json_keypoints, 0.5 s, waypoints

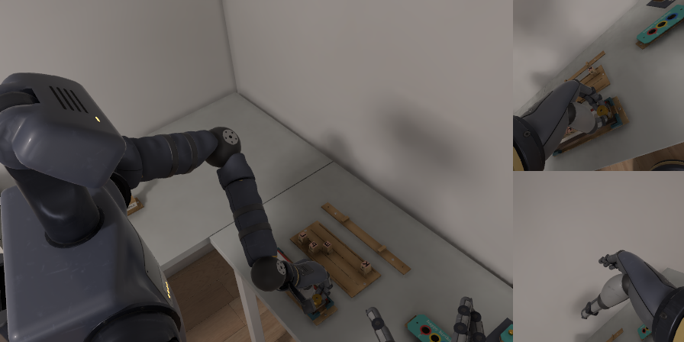R 418 -277 1305, 50 87 3, 85 -50 20, 96, tips 15 -12 123, 21 106 124, 4 106 125, -13 107 122, -28 104 102. L 440 55 867, 4 1 -100, -97 -22 -4, 17, tips 15 -30 124, 24 -63 125, 6 -60 125, -10 -40 61, -21 -40 55. Camera 145 -516 1878, 24 70 -67, 90 -42 -12
{"right": {"points": [357.9, -380.9, 1300.9, 368.8, -248.2, 1293.7, 466.9, -305.7, 1316.4], "thumb": [14.9, -12.0, 123.1], "index": [21.1, 105.6, 124.2], "middle": [3.9, 106.3, 125.3], "ring": [-12.5, 106.7, 121.6], "little": [-28.1, 104.4, 102.2]}, "left": {"points": [435.2, 54.0, 986.5, 422.6, 51.1, 865.8, 458.2, 59.2, 867.4], "thumb": [15.0, -30.4, 123.9], "index": [23.7, -63.5, 125.4], "middle": [6.3, -60.5, 125.1], "ring": [-9.7, -39.9, 60.9], "little": [-20.8, -39.5, 55.3]}}

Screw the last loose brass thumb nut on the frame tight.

{"right": {"points": [357.9, -381.0, 1301.1, 368.5, -248.3, 1293.7, 466.7, -305.6, 1316.5]}, "left": {"points": [439.8, 61.1, 986.4, 435.7, 64.5, 866.0, 450.6, 47.6, 867.2], "thumb": [16.2, -41.5, 121.0], "index": [22.7, -56.5, 123.4], "middle": [6.3, -55.4, 123.0], "ring": [-9.7, -40.8, 57.0], "little": [-21.3, -40.8, 51.3]}}
